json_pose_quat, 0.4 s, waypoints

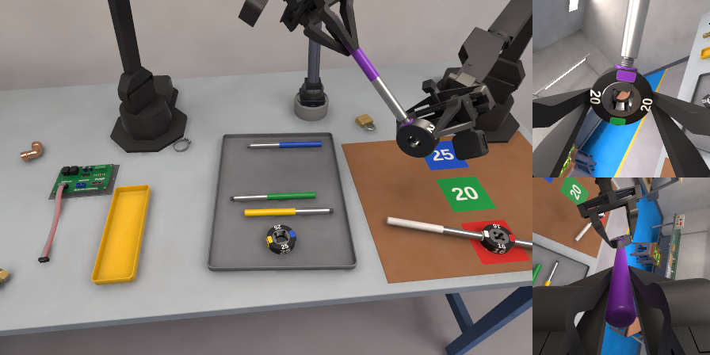R 350 -9 387, 53 56 -63, 56 32 76, 16. L 435 107 275, 75 -66 1, -46 -53 -71, 59. Camera 839 -132 647, -67 -1 -75, 2 100 -2
{"right": {"position": [0.350, -0.009, 0.387], "rotation": [0.121, 0.412, 0.804, 0.412], "gripper": 0.016}, "left": {"position": [0.435, 0.107, 0.275], "rotation": [0.026, -0.511, 0.483, -0.711], "gripper": 0.059}}

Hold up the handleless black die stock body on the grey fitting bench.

{"right": {"position": [0.346, -0.009, 0.384], "rotation": [-0.041, 0.674, 0.610, 0.416], "gripper": 0.005}, "left": {"rotation": [0.026, -0.512, 0.482, -0.711], "gripper": 0.049}}
